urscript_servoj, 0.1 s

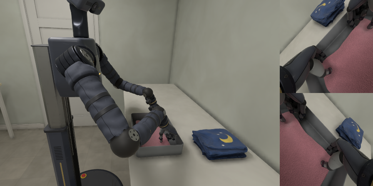R joints 38 38 -68 101 30 -60 49, 492 -112 38, -13 4 -99, 95 28 -11, 19, tips 15 23 124, 15 71 125, 7 43 74, -10 40 66, -21 39 59. L joints 30 29 -56 99 25 -66 40, 494 83 38, -13 -3 -99, -95 30 12, 19, tips 15 -23 124, 15 -71 125, 6 -44 73, -10 -41 64, -21 -39 59. Torso joints 794. Base. Camera 224 -797 592, 15 93 -35, 99 -14 4
servoj([0.6632, 0.6633, -1.1890, 1.7684, 0.5156, -1.0477, 0.8499]) # right
rq_move(204) # right
set_thumb([0.015, 0.023, 0.124]) # right
set_index([0.015, 0.071, 0.125]) # right
set_middle([0.007, 0.043, 0.074]) # right
set_ring([-0.010, 0.040, 0.066]) # right
set_little([-0.021, 0.039, 0.059]) # right
servoj([0.5177, 0.5144, -0.9770, 1.7347, 0.4395, -1.1533, 0.6905]) # left
rq_move(203) # left
set_thumb([0.015, -0.023, 0.124]) # left
set_index([0.015, -0.071, 0.125]) # left
set_middle([0.006, -0.044, 0.073]) # left
set_ring([-0.010, -0.041, 0.064]) # left
set_little([-0.021, -0.039, 0.059]) # left
set_torso([0.794])
set_base([0.000, 0.000, 0.0000])

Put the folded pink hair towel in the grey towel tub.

servoj([0.6597, 0.6694, -1.1832, 1.7846, 0.4978, -1.0441, 0.8588]) # right
rq_move(205) # right
servoj([0.5135, 0.5216, -0.9733, 1.7550, 0.4270, -1.1507, 0.6982]) # left
rq_move(229) # left
set_thumb([0.015, -0.028, 0.124]) # left
set_index([0.015, -0.068, 0.125]) # left
set_ring([-0.010, -0.040, 0.065]) # left
set_little([-0.021, -0.040, 0.059]) # left
